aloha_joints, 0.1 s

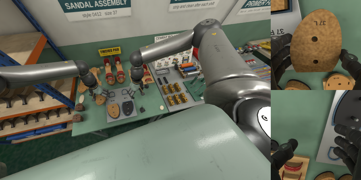R joints 94 33 -113 114 -69 -5 68, 443 -144 103, -1 1 -100, -19 98 1, 64, tips 0 -41 145, 23 39 146, 0 41 147, -23 39 146. L joints 92 23 -117 92 -64 0 52, 526 127 62, 0 0 -100, 29 96 0, 81, tips 0 49 145, 23 -47 147, 0 -50 146, -23 -48 147. Torso joints 830. Base. Head -19 58. Camera 121 -23 702, 50 -17 -85, -33 -94 0
[1.597, 0.410, -2.042, 1.611, -1.109, 0.002, 0.900, 0.64, 0.000, 0.049, 0.145, 0.023, -0.047, 0.147, 0.000, -0.050, 0.146, -0.023, -0.048, 0.147, 1.648, 0.577, -1.976, 1.993, -1.207, -0.081, 1.192, 0.51, 0.000, -0.041, 0.145, 0.023, 0.039, 0.146, 0.000, 0.041, 0.147, -0.023, 0.039, 0.146, 0.830, 0.000, 0.000, 0.000, -0.334, 1.013]

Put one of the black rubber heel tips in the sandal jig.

[1.598, 0.371, -2.002, 1.678, -1.150, -0.021, 1.018, 0.52, 0.000, 0.037, 0.144, 0.023, -0.042, 0.147, 0.000, -0.040, 0.146, -0.023, -0.040, 0.147, 1.636, 0.640, -1.946, 1.966, -1.232, -0.073, 1.413, 0.51, 0.000, -0.042, 0.145, 0.023, 0.040, 0.146, 0.000, 0.040, 0.147, -0.023, 0.040, 0.146, 0.831, 0.000, 0.000, 0.000, -0.335, 1.013]
